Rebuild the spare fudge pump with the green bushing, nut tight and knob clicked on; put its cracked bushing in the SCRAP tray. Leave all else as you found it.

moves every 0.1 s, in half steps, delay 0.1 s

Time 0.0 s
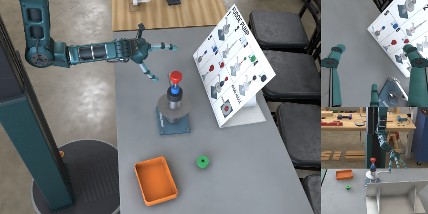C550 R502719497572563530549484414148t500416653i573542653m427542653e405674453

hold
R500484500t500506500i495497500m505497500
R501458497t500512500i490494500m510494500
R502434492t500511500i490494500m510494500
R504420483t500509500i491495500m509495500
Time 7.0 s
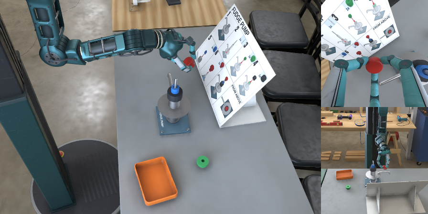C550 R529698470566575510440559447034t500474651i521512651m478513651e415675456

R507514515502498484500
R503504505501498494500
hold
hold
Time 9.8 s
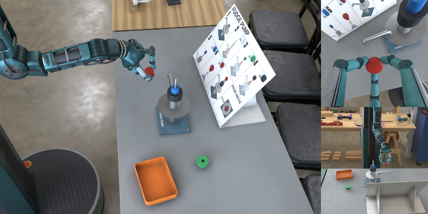C550 R492715473547588511438541433034t500474651i521512651m478513651e389675442

R511562579485484550500
R511562572485486548500
R511560562488486541500
R506562542491490527500
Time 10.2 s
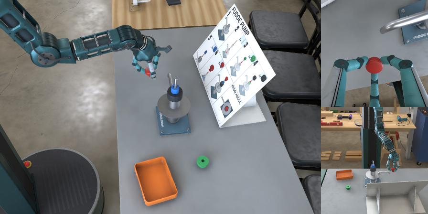C550 R493729489513599503437510423034t500474651i521512650m478513651e413669451

R500562519
R496556505
R497542499502500499500
R499524498
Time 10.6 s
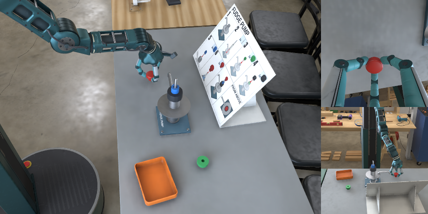C550 R494741494500600499440499420034t500474651i521512650m478513651e425661458

hold
R500504500
hold
hold
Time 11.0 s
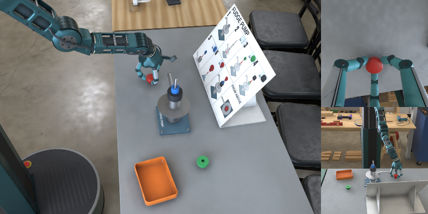C550 R494745494500600500440500420034t500474651i521512650m478513651e427660458

Rt500526487i469483480m532483479
Rt500512495i485492493m516492493
R500500500500498500500t500499500i500500501m500500501
Ri501500500m499500500
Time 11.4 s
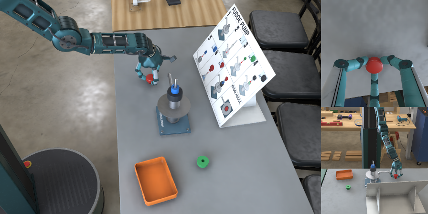C550 R494745494500600500440500420035t500474651i522513651m477513651e427660458

Rt500499500i501501500m499501500
R500496500500502500500t500499499i501501499m499501499
R500476500t500497500i503501500m498501500
R499450498t500497500m497501500
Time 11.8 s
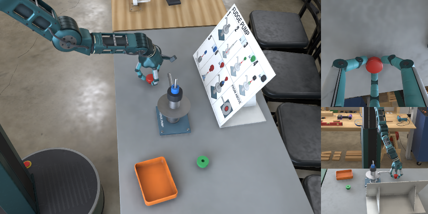C550 R494744494500600500440500420040t500471651i524514651m475514651e425661458

R504430488500502500500i503502500
R510420475500506500500t500498501i503502501m497502501
R519416456500510500500t500498501i503502501
R526418440499514503500t500498501
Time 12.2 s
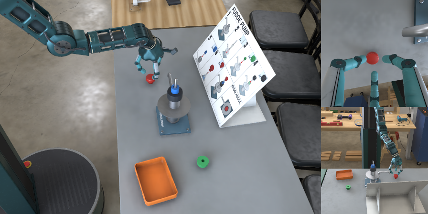C550 R495731492501600500438501421046t500468652i527516651m473516652e422664455

R531418434499516503500t500498500m499501500
R530416433500516500500i501501500
R529416434500516500500t500499500
R529418434498516501500
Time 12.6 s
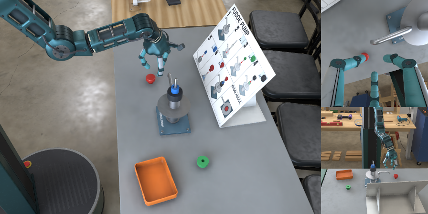C550 R500714479501600500430501428051t500466652i529517652m471517652e424664450

R529418434498516501500
R530418433498516501500
R533424429498514501500
R534432423500514500500
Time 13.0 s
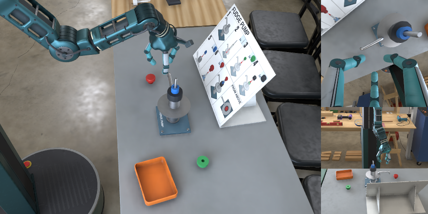C550 R506696465501600500422501437052t500466652i530517652m471517652e430660446

R537446417500516500500
R536464420500516500500
R527502439498510501500
R517540463498506501500
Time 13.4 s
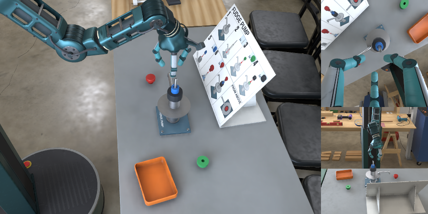C550 R513685448501600500416501446052t500466652i530517652m471517652e438655439

R506570484500502500500
R501582497
R498576501
R498560501
